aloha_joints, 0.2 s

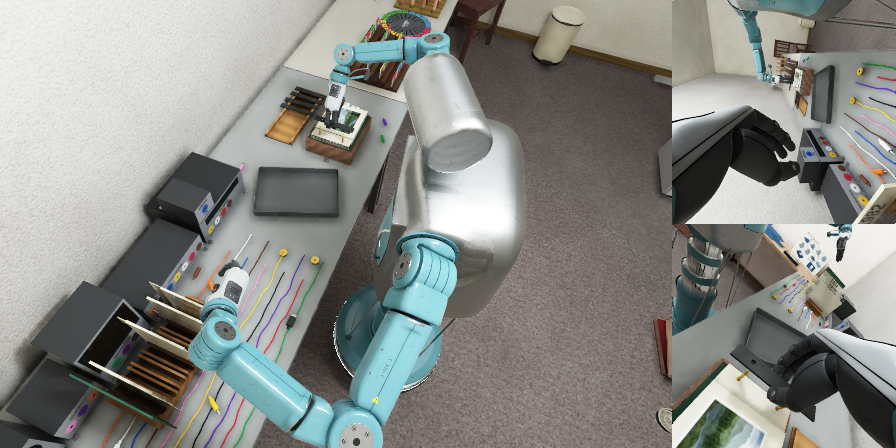R joints 49 85 -56 91 124 -71 -86, 381 -437 158, 0 0 -100, 17 99 0, 18, tips 15 30 124, 23 63 126, 6 63 125. L joints 30 68 -11 106 121 -65 -98, 471 290 302, 61 -32 -73, 26 94 -21, 14, tips 15 -32 124, 24 -62 125, 7 -62 125. Torso joints 327. Base. Camera 180 609 1110, 8 -55 -83, -97 -23 5
[0.522, 1.187, -0.190, 1.858, 2.104, -1.136, -1.711, 0.15, 0.015, -0.032, 0.124, 0.024, -0.062, 0.125, 0.007, -0.062, 0.125, 0.859, 1.476, -0.982, 1.582, 2.158, -1.231, -1.498, 0.19, 0.015, 0.030, 0.124, 0.023, 0.063, 0.126, 0.006, 0.063, 0.125, 0.327, 0.000, 0.000, 0.000]

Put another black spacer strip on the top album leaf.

[0.522, 1.187, -0.189, 1.859, 2.105, -1.136, -1.711, 0.15, 0.015, -0.032, 0.124, 0.024, -0.062, 0.125, 0.007, -0.062, 0.125, 0.852, 1.444, -0.986, 1.547, 2.156, -1.239, -1.519, 0.03, 0.016, 0.040, 0.122, 0.023, 0.059, 0.125, 0.006, 0.059, 0.123, 0.327, 0.000, 0.000, 0.000]
